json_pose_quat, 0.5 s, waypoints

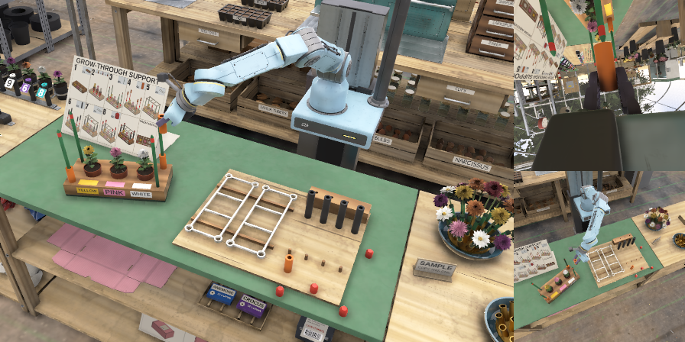R 717 -343 313, 19 -70 -69, 97 25 0, 22. Base. Camera 1701 329 1064, -73 -27 -63, -39 92 5
{"arm": {"position": [0.717, -0.343, 0.313], "rotation": [0.315, 0.562, 0.726, -0.240], "gripper": 0.022}, "base": [0.000, 0.000, 0.000]}

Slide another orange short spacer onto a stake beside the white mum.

{"arm": {"position": [0.725, -0.373, 0.301], "gripper": 0.000}}
